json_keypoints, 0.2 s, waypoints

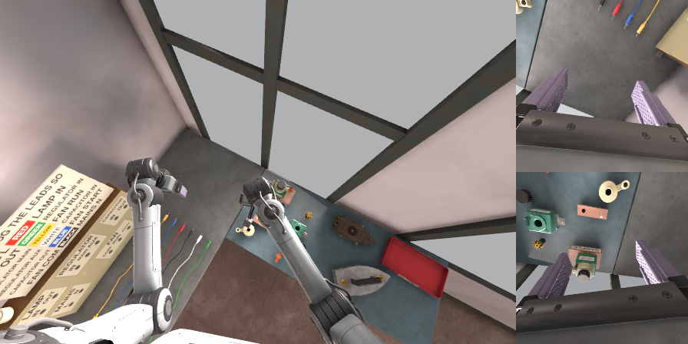R 391 41 284, 0 0 -100, 0 100 0, 94. L 387 373 315, 0 0 -100, 0 100 0, 94. Base. Camera 215 9 1098, 36 6 -93, 16 -99 0
{"right": {"points": [390.9, 40.8, 404.5, 391.0, -16.3, 284.5, 391.0, 97.7, 284.5]}, "left": {"points": [386.4, 373.2, 435.2, 386.6, 430.2, 315.1, 386.7, 316.2, 315.2]}, "base": [0.0, 0.0, 0.000]}

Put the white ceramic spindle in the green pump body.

{"right": {"points": [389.9, 40.3, 404.2, 389.9, -16.6, 284.2, 390.0, 97.4, 284.2]}, "left": {"points": [385.6, 372.7, 434.7, 385.6, 429.7, 314.7, 385.6, 315.7, 314.7]}, "base": [59.0, 50.5, 0.089]}
